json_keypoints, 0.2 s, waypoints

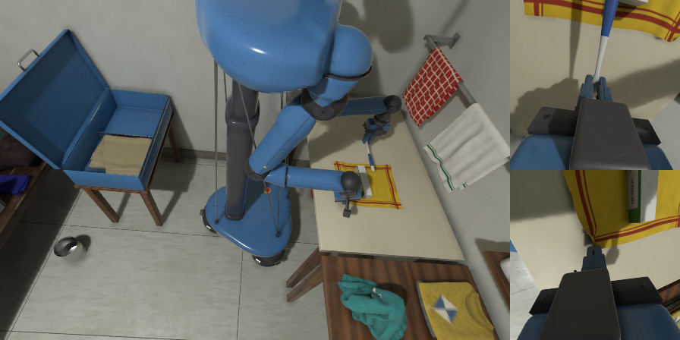R 344 -199 310, 34 21 -92, 94 0 34, 2. L 488 120 356, 0 1 -100, -100 0 0, 12. Base. Camera -110 -730 1215, 6 58 -81, 99 4 10
{"right": {"points": [303.9, -224.2, 420.7, 334.0, -199.1, 306.7, 354.4, -199.1, 314.2]}, "left": {"points": [487.3, 119.0, 476.3, 471.6, 119.9, 356.2, 504.0, 119.9, 356.4]}, "base": [0.0, 0.0, 0.000]}

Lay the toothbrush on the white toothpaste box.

{"right": {"points": [301.9, -224.0, 420.4, 334.2, -198.4, 307.2, 352.9, -198.3, 314.3]}, "left": {"points": [464.3, 38.1, 473.2, 450.2, 38.1, 353.3, 477.7, 38.1, 353.2]}, "base": [0.0, -0.4, -0.001]}
